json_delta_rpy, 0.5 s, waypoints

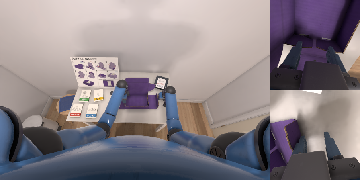R 509 -229 832, 17 6 -98, 3 -100 -6, 46. L 484 102 878, 1 0 -100, -100 -2 -1, 63. Base. Camera 94 2 1699, 50 1 -86, 3 -100 0

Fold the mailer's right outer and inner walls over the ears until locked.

{"right": {"position": {"x": 0.9, "y": 26.4, "z": 24.9}, "rotation": {"roll": 4.5, "pitch": -1.4, "yaw": -0.1}, "grip": 0.49}, "left": {"position": {"x": 0.4, "y": -0.1, "z": -7.4}, "rotation": {"roll": 0.0, "pitch": 0.5, "yaw": -0.1}}}
